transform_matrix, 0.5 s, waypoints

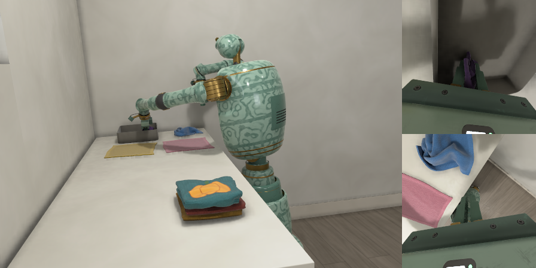R 452 -157 996, 0 -2 -100, -1 -100 2, 7. L 719 103 835, 26 -27 -93, 64 -67 37, 16. Base. Camera -823 1613 1282, 58 -79 -22, -81 -58 -6
right matrix: 1.000 -0.007 -0.005 0.452 -0.007 -1.000 -0.018 -0.157 -0.004 0.018 -1.000 0.996; gripper: 0.007
left matrix: 0.723 0.639 0.262 0.719 0.690 -0.673 -0.265 0.103 0.007 0.372 -0.928 0.835; gripper: 0.016
base: 0.000 0.000 0.000

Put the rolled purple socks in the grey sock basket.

right matrix: 1.000 -0.007 -0.004 0.452 -0.007 -1.000 -0.017 -0.157 -0.004 0.017 -1.000 0.996; gripper: 0.009
left matrix: 0.721 0.639 0.269 0.713 0.693 -0.668 -0.271 0.108 0.007 0.381 -0.924 0.829; gripper: 0.014
